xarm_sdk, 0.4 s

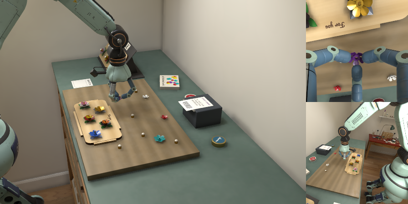R 465 -10 85, 0 1 -100, 66 75 1, 19, tips 0 -19 132, 15 9 132, -14 8 131. Base. Camera 172 -1209 761, 30 82 -49, 94 -33 1
arm.set_servo_cartesian([464.8, -10.1, 84.9, 179.6, 0.0, 138.6])
arm.set_gripper_position(115)
arm.move_thumb(0.0, -19.4, 132.2)
arm.move_index(15.4, 8.7, 132.1)
arm.move_middle(-13.6, 7.8, 131.5)
base.move(0.0, 0.0, 0.0)

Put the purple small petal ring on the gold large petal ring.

arm.set_servo_cartesian([393.5, 9.8, 77.3, 179.8, -0.4, 138.3])
arm.set_gripper_position(27)
arm.move_thumb(0.0, -14.4, 129.2)
arm.move_index(10.3, 3.8, 128.2)
arm.move_middle(-9.9, 5.1, 129.3)
base.move(0.1, 0.0, 0.0)
